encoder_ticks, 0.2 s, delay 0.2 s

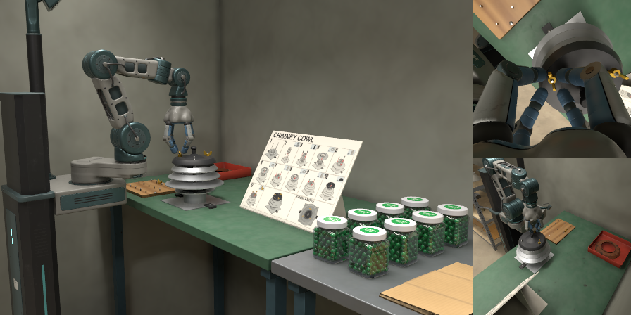R joints 56 -51 -29 134 0 75 79, 344 -154 198, 0 0 -100, 11 -99 0, 30, tips 0 -25 157, 23 0 157, 0 25 157, -23 0 158. Torso joints 582. Base. Camera -610 -1707 437, 61 78 -15, 78 -62 -1
2681,1470,1721,3574,2049,2898,2945,30,0,-25,157,23,0,157,0,25,157,-23,0,158,582,0,0,2048

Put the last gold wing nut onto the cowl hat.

2585,1409,1702,3519,2050,2968,3036,32,0,-26,158,25,0,157,0,26,156,-26,0,157,582,0,0,2048
